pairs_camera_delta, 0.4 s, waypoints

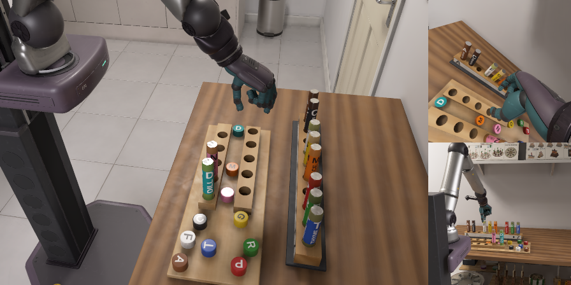R 90 -81 850, 0 76 65, 99 11 -13, 29, tips 15 16 124, 15 77 125, 6 43 74, -10 41 66, -21 39 60. Base. Camera 685, -1 -76 -65

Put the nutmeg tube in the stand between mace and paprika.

position x=-95 y=+68 z=-41 rotation rx=+0.0 ry=-0.4 rz=-0.3 grip=+1 thumb thumb_x=+0 thumb_y=+0 thumb_z=+0 index index_x=+0 index_y=+0 index_z=+0 middle middle_x=+0 middle_y=+0 middle_z=+0 ring ring_x=+0 ring_y=+0 ring_z=+0 little little_x=+0 little_y=+0 little_z=+0 | base forward=+0 left=+0 turn_left=+0.0
